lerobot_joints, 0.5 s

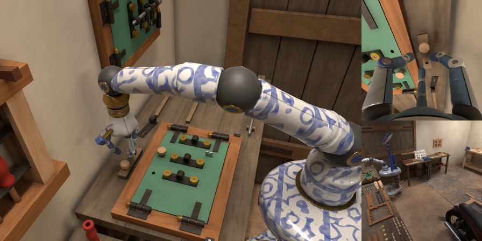R joints -27 54 -41 63 33 75 29, 643 62 892, -1 -1 -100, 76 -65 0, 36, tips 0 -26 147, 22 13 147, -23 13 147. Torso joints 463. Base. Camera 273 645 1557, 24 -73 -64, -95 -30 -1
{"j1.pos": -26.6, "j2.pos": 53.5, "j3.pos": -41.4, "j4.pos": 63.1, "j5.pos": 32.7, "j6.pos": 74.9, "j7.pos": 29.5, "grip.pos": 25, "thumb_x.pos": 0.0, "thumb_y.pos": -25.9, "thumb_z.pos": 146.8, "index_x.pos": 22.5, "index_y.pos": 13.1, "index_z.pos": 147.1, "middle_x.pos": -22.5, "middle_y.pos": 13.1, "middle_z.pos": 147.0, "t1.pos": 463.5, "forward.pos": 0.0, "left.pos": 0.0, "turn_left.pos": 0.0}

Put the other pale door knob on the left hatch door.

{"j1.pos": -25.8, "j2.pos": 56.6, "j3.pos": -40.0, "j4.pos": 61.0, "j5.pos": 33.8, "j6.pos": 73.1, "j7.pos": 30.2, "grip.pos": 25, "thumb_x.pos": 0.0, "thumb_y.pos": -25.9, "thumb_z.pos": 146.8, "index_x.pos": 22.5, "index_y.pos": 13.3, "index_z.pos": 147.1, "middle_x.pos": -22.6, "middle_y.pos": 13.3, "middle_z.pos": 146.9, "t1.pos": 463.5, "forward.pos": 0.0, "left.pos": -0.1, "turn_left.pos": 0.0}
